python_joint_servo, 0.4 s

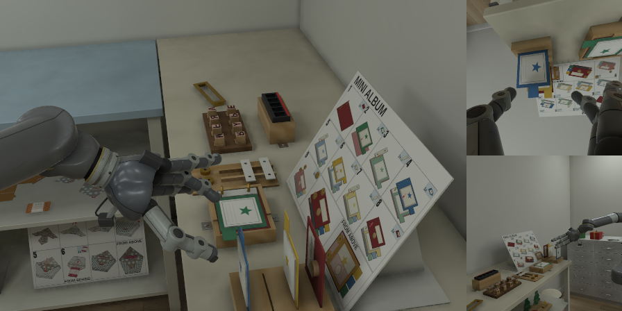R joints 78 61 109 138 -130 69 -23, 603 22 173, 81 4 -58, 2 99 11, 108, tips 0 -67 176, 30 117 163, 0 64 178, -30 124 158. Torso joints 653. Base. Camera 662 -726 746, -1 86 -52, 100 0 -3
arm.servo_j([1.368, 1.063, 1.905, 2.405, -2.269, 1.210, -0.394])
arm.gripper.move(0.108)
arm.move_thumb(0.000, -0.067, 0.176)
arm.move_index(0.030, 0.117, 0.163)
arm.move_middle(0.000, 0.064, 0.178)
arm.move_ring(-0.030, 0.124, 0.158)
torso.move(0.653)
base.move(0.000, 0.000, 0.000)

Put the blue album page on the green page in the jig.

arm.servo_j([1.535, 1.179, 1.893, 2.450, -2.316, 0.992, -0.589])
arm.gripper.move(0.107)
arm.move_thumb(0.000, -0.066, 0.176)
arm.move_index(0.030, 0.124, 0.157)
arm.move_middle(0.000, 0.065, 0.178)
arm.move_ring(-0.030, 0.125, 0.156)
